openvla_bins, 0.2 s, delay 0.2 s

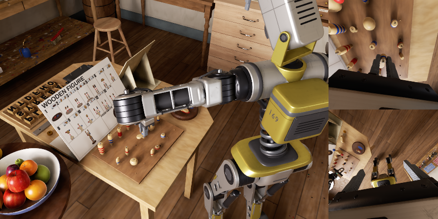R 392 -423 1095, 0 73 68, 96 -18 20, 110. L -91 97 1193, -1 73 69, 57 56 -59, 17. Base. Camera 983, 0 -73 -68

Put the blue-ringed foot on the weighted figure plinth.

128 128 128 128 128 128 255 139 118 136 128 106 110 1 128 128 128
